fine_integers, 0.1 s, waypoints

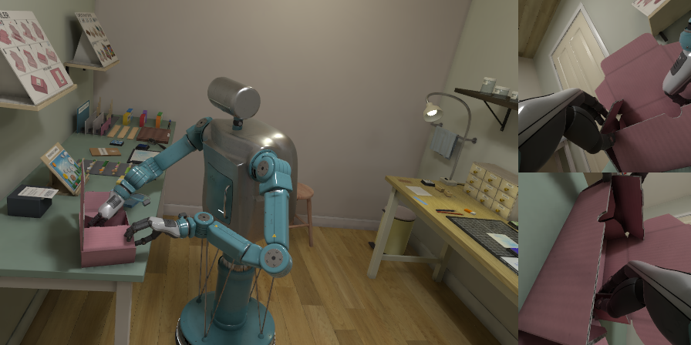R 592 -59 828, 42 -35 -84, 68 73 4, 0, tips 14 41 123, 20 52 125, 3 52 124. L 524 144 882, 74 -25 -62, -66 -16 -73, 29, tips 12 -30 123, 21 -77 125, 4 -71 125. Base. Camera 912 1225 1570, -57 -74 -34, -82 56 16
59157,-5855,82819,9646,24015,-2344,0,1374,4109,12340,2044,5232,12518,299,5233,12397,52373,14406,88195,-18355,17521,-11145,2871,1168,-3042,12292,2101,-7698,12541,399,-7129,12517,0,0,0

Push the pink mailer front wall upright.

59079,-5997,81668,9635,24313,-2419,40,2058,7517,10443,1897,2834,11205,476,4059,11894,52755,13902,87995,-17263,19250,-10354,3285,1268,-2842,12392,2101,-7998,12541,401,-7341,12516,3,15,4
